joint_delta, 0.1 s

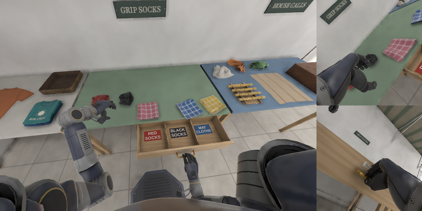R joints -55 -25 -13 41 -116 -95 162, 254 -207 708, 87 0 -50, 50 1 87, 0, tips 16 38 124, 22 52 125, 4 52 125, -12 55 122, -28 52 109. L joints 17 14 2 107 30 -82 -36, 502 233 954, 19 -8 -98, -90 38 -21, 52, tips 15 -13 124, 21 -81 126, 4 -80 125, -12 -81 122, -27 -83 109. Torso joints 637. Base. Camera 107 -10 1491, 61 -7 -79, -12 -99 0

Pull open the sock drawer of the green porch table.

R505496491504502496502500t505531485i498486494m500493496r500495498l500497500 L500499500500501500499500t500500500i500500500m500500500r500500500l500500500 B500500500
